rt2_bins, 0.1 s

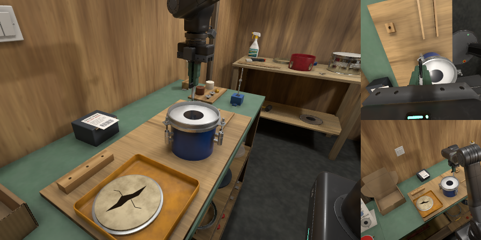R 587 -156 1025, 0 0 -100, -100 3 0, 7. Base. Camera 269 395 1230, 48 -72 -49, -82 -57 2

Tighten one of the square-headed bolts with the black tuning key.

0 128 128 127 129 128 147 254 128 128 128
